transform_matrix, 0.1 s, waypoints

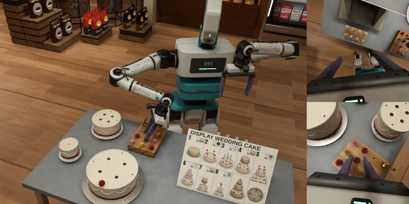R 333 -362 882, 1 -42 -91, -100 -3 0, 42. L 363 87 1167, 0 0 -100, 0 -100 0, 128. Base. Camera 1524 -502 1979, -80 12 -59, 11 99 4
right matrix: 0.028 -1.000 0.014 0.333 -0.908 -0.032 -0.417 -0.362 0.417 -0.001 -0.909 0.882; gripper: 0.042
left matrix: 1.000 0.000 0.000 0.363 0.000 -1.000 -0.001 0.087 0.000 0.001 -1.000 1.167; gripper: 0.128
base: 0.000 0.000 0.000

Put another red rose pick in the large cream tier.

right matrix: 0.038 -0.999 0.019 0.333 -0.908 -0.042 -0.418 -0.362 0.418 -0.001 -0.908 0.858
left matrix: 1.000 0.000 0.000 0.363 0.000 -1.000 -0.001 0.086 0.000 0.001 -1.000 1.168
base: 0.001 0.000 0.000
